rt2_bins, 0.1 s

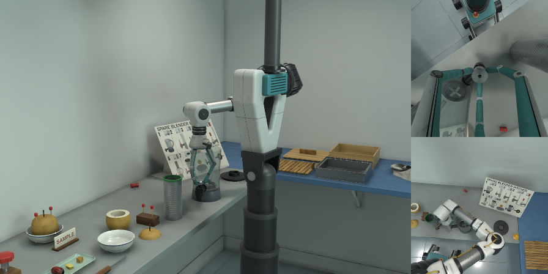R 379 -145 116, 1 0 -100, 80 60 1, 35, tips 0 -24 199, 22 12 199, -20 12 199. Base. Camera -772 1390 716, 58 -79 -21, -81 -59 0

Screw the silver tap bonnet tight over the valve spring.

0 128 128 126 128 128 128 226 128 128 128 128 128 128 128 128 128 128 128 128
